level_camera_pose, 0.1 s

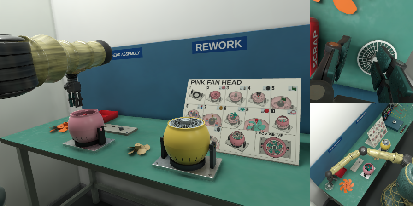R -552 259 1324, -1 100 -2, -86 0 52, 46. Base. Camera 366, -1 21 98, 100 7 0
R362565581499600498414500552046 B500500500

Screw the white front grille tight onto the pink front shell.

R357569591500600500414500550046
